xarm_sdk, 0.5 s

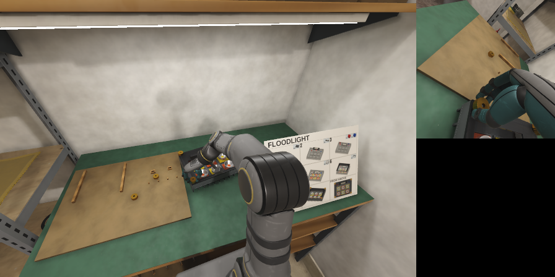R 436 62 75, 0 0 -100, 27 96 0, 15, tips 12 23 104, 20 50 105, 3 53 105. Base. Camera 21 132 620, 75 -24 -62, -31 -95 0
arm.set_servo_cartesian([435.5, 62.1, 75.2, -179.9, -0.2, 164.6])
arm.set_gripper_position(163)
arm.move_thumb(12.2, 23.4, 104.0)
arm.move_index(20.1, 49.6, 105.1)
arm.move_middle(3.5, 53.5, 105.4)
base.move(0.0, 0.0, 0.0)

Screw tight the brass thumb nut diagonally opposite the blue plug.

arm.set_servo_cartesian([436.6, 62.6, 76.1, -179.8, 0.1, 128.7])
arm.set_gripper_position(9)
arm.move_thumb(15.8, 26.9, 103.2)
arm.move_index(17.4, 47.9, 104.6)
arm.move_middle(3.6, 49.4, 104.1)
